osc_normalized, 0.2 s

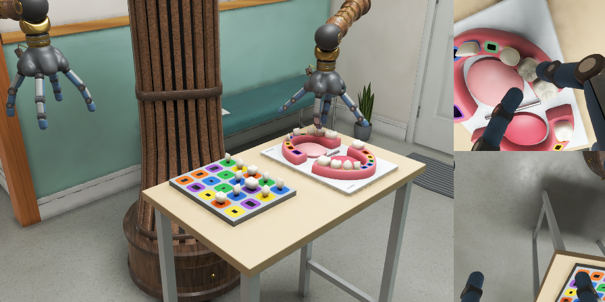R 557 -376 232, 0 0 -100, 0 100 0, 195, tips 0 -110 179, 109 0 179, 0 109 179, -109 0 179. L 454 454 92, 0 0 -100, -83 56 0, 29, tips 0 24 179, 145 0 159, 0 -24 178, -143 0 160. Base. Camera 1859 -44 689, -89 11 -43, 13 99 -2

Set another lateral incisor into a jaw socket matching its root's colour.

[0.000, 0.000, 0.000, 0.000, 0.000, 0.000, -1.00, 0.000, 0.000, 0.000, 0.000, 0.000, 0.000, 0.000, 0.000, 0.000, 0.000, 0.000, 0.000, 0.011, -0.053, 0.033, -0.001, 0.001, -0.028, 0.79, 0.000, -0.029, 0.002, 0.006, 0.000, -0.006, -0.002, 0.029, -0.001, -0.006, 0.000, -0.005, 0.000, 0.000, 0.000]
